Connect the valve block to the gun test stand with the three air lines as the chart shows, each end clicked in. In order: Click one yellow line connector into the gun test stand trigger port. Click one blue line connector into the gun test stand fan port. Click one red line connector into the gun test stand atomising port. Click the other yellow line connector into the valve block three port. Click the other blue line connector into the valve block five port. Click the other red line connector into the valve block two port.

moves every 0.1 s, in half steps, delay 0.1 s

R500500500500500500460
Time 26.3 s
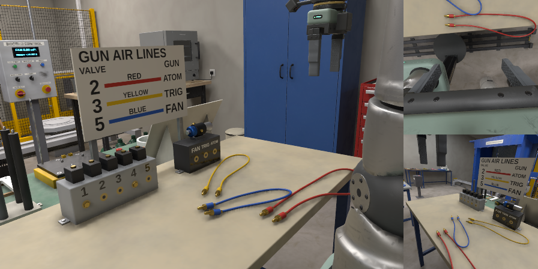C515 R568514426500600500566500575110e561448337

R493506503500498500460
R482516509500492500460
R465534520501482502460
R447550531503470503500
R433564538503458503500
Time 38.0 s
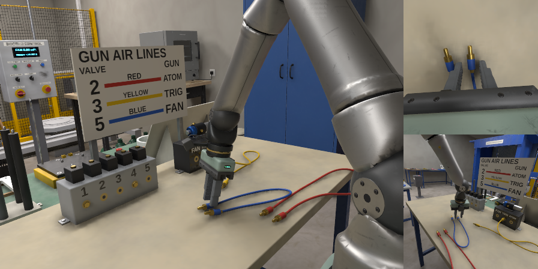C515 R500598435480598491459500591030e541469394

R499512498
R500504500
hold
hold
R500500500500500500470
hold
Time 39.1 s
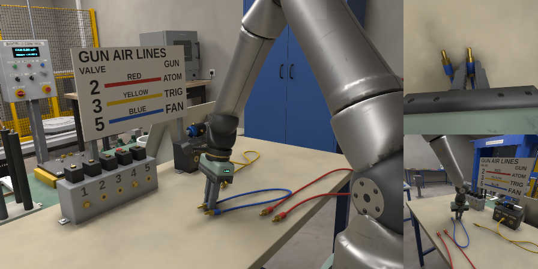C515 R500598435480598491459500591014e541470395

R502428523500520500500
R502424546500536500500
R504436580499550498500
R506460602499560498500
R509484608501564497500
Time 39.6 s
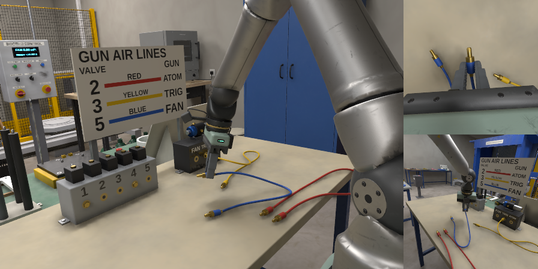C515 R501581449479598497490501599014e542464388

R509498610501566497500
R510500612501566497500
R509506610501562497500
R505514609499558498500e456562549
R495526596499548498500e459568550
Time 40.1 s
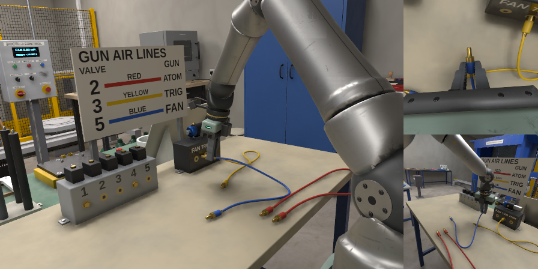C515 R503581483484598509553501585014e532478401

R486538571501534497500
R487540545502520499500
R486534525
R492522512
hold
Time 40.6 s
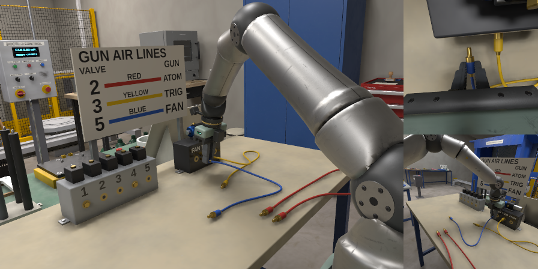C515 R500590494487598512567500574014e527490409

hold
hold
R491502505
R485502512
R485502512
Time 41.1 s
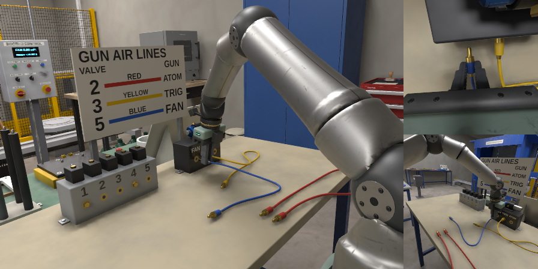C515 R498591496487598512567500574014e526492410

R489500511
R489500511
R487500511
R485500512503500501500
R484500515
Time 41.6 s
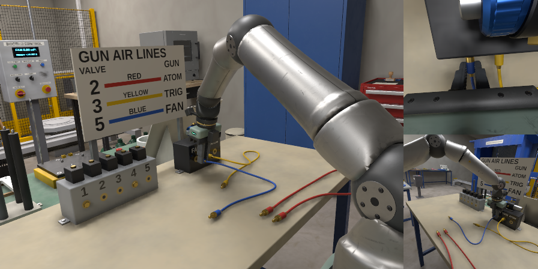C515 R496591498487598512567500574014e525495412

R484500515
R480500516
hold
hold
R495500504
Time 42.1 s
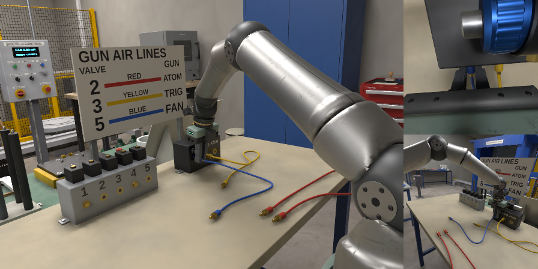C515 R494591500487599511567500574014e524498413

R501500497
R502500495
R502500495
R502500495498500501500
hold
R502500495497500499516
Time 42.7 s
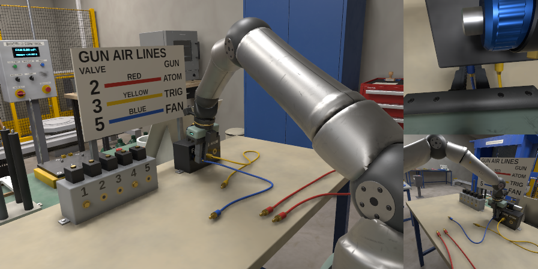C515 R494591500486598513567499574014e524496412

hold
hold
hold
R502498499
R504484499
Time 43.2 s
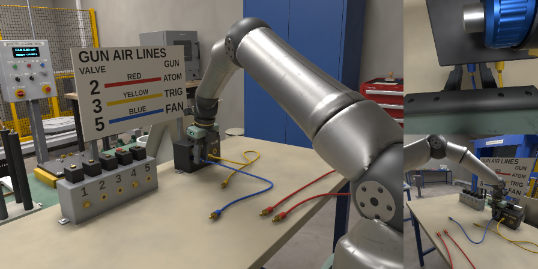C515 R494591499487598512567500574030e524496412

R509468490500498500500
R524454467500488500500
R538452443500476500500
R553468418501460502500
R559488401501446502500
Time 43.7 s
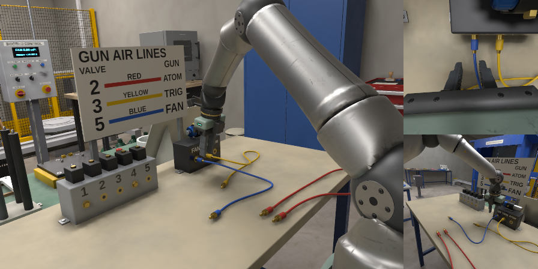C515 R502581487484598510553500585030e532481404

R561498396500438500500
R560500398498434501500
R559500401498432501500
R560500403498432501500e547462461
R560500403498432501500
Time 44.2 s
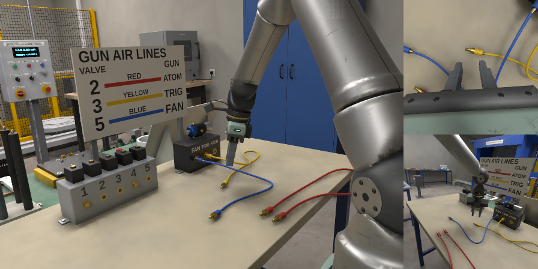C515 R518580462480598501500499600030e546468394

R560502403498434501500
R561506402498438501500
R560512405498442501500
R551522419498454501500
R541528438498468501500
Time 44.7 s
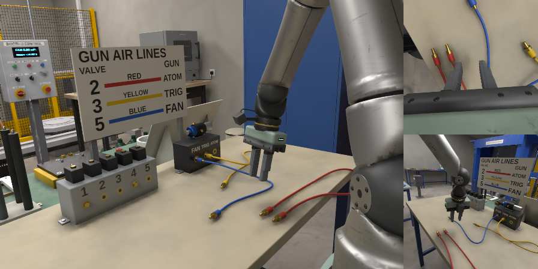C515 R535583434483598488442499581030e558459381

R528528460499480498500
R517522477499488498500
R507512489
hold
hold
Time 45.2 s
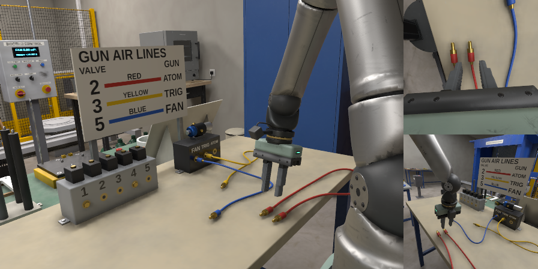C515 R540588428485598486433500575030e560459382

hold
R497518499
R494536496
R492544495
R493544494501498502500
R494536496
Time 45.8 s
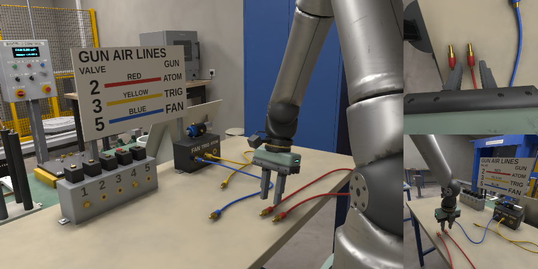C515 R539594427485598486434500575030e559461386

R497526497500500500500
R497512497
R499504498
hold
hold
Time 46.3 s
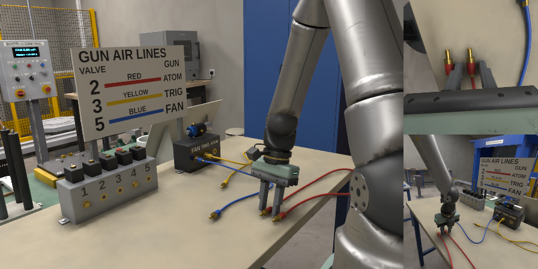C515 R538600426484598486433500574030e559464391

R500500500500500500470
hold
hold
hold
R500496500
R499482503
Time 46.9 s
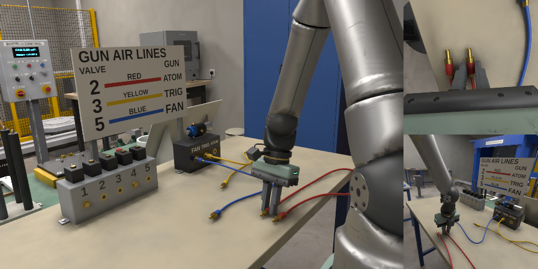C515 R538600426484598486433500574014e559464391

R500464504
R499436509500508500500
R497412516500520500500
R492400531500530500500
R487402552500538500500
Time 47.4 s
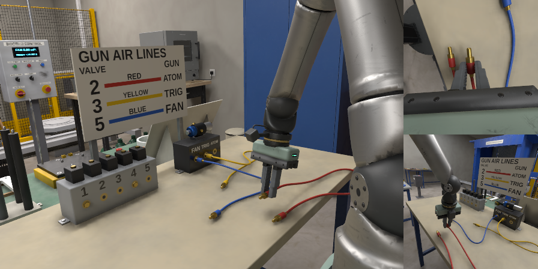C515 R537586428484598488439500579014e559458380

R484432581499544498500
R479466608499550498500
R474490625500554500500
R474498625502554499500
R476502624502556499500
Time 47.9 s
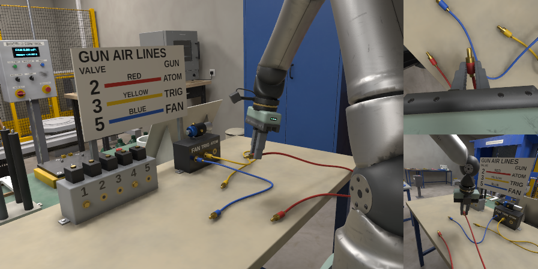C515 R532571452481598495478501597014e556460383

R474502625502558499500
R475502627502558499500
R477502626502556499500
R477506626502552499500
R475514621502548499500
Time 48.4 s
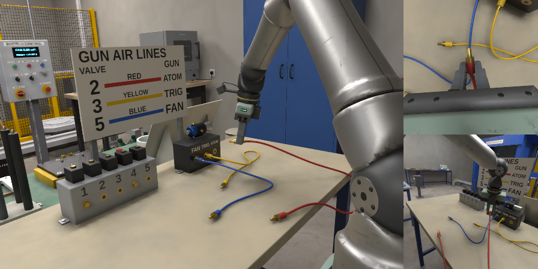C515 R525571489482598506535501593014e546478406

R473538604502544499500
R474564585502538499500
R476574556502528499500
R482572530500518500500
R488554513500510500500
